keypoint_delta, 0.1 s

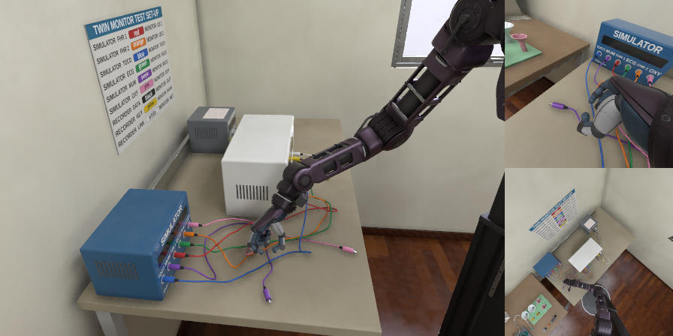R 15 597 624, 9 89 -45, -100 8 -5, 11, tips 14 23 90, 14 56 92, 5 36 62, -8 33 56, -18 33 50. Base. Camera 666, -2 49 87, 100 4 0

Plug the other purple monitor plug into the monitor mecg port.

R485502487499505508491502502t499500500i500500500m500500500r500500500l500500500 B500500500
